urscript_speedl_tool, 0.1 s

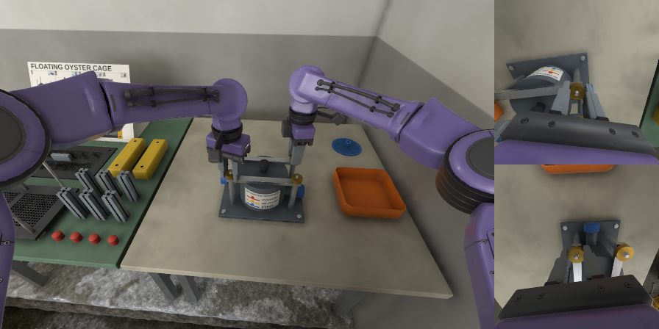R 138 415 489, 0 100 0, 6 0 -100, 27. L -44 416 419, 0 100 0, -92 0 39, 27. Base. Camera 557, 0 67 74, 100 0 0

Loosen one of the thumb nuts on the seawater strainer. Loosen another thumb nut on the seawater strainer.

speedl(in_tool([0.000, 0.000, 0.000, 0.01, 0.00, -2.04]), a=5) # right
rq_move(255) # right
speedl(in_tool([0.000, 0.004, 0.000, 0.00, 0.01, -2.25]), a=5) # left
rq_move(255) # left
set_base([0.000, 0.000, 0.00])
